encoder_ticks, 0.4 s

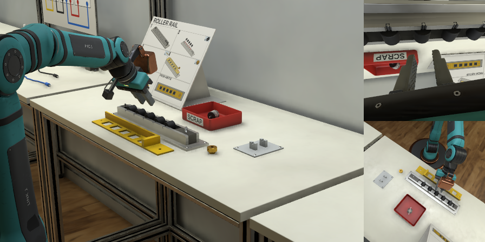R joints -4 -10 114 -18 39 28, 686 2 92, 62 -15 -77, 24 97 0, 26. Camera -916 -833 602, 87 39 -31, 40 -92 -3
2000,1936,3341,1842,2496,2366,26

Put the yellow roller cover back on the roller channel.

2097,1911,3362,2266,2502,1708,26
